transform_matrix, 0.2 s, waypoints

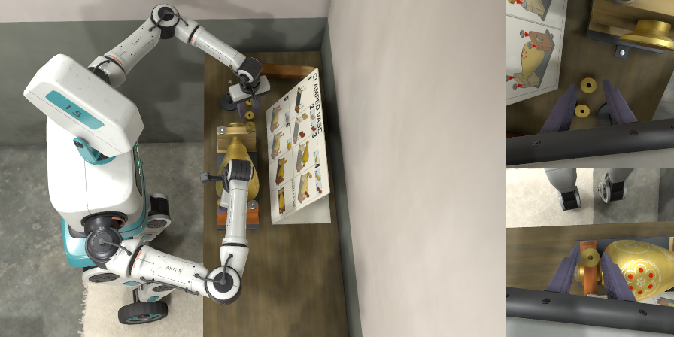R 366 -80 159, -18 7 -98, 33 94 0, 42. L 511 287 47, 0 0 -100, -98 -19 0, 48. Base. Camera 317 -699 1769, 9 41 -91, 98 -18 2
right matrix: -0.927 0.327 -0.184 0.366 0.320 0.945 0.066 -0.080 0.196 0.002 -0.981 0.159; gripper: 0.042
left matrix: 0.194 -0.981 0.003 0.511 -0.981 -0.194 0.004 0.287 -0.004 -0.003 -1.000 0.047; gripper: 0.048
base: 0.000 0.000 0.000

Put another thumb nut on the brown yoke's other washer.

right matrix: -0.927 0.328 -0.183 0.366 0.321 0.945 0.066 -0.080 0.194 0.003 -0.981 0.159
left matrix: 0.194 -0.981 0.002 0.512 -0.981 -0.194 0.004 0.288 -0.004 -0.003 -1.000 0.032
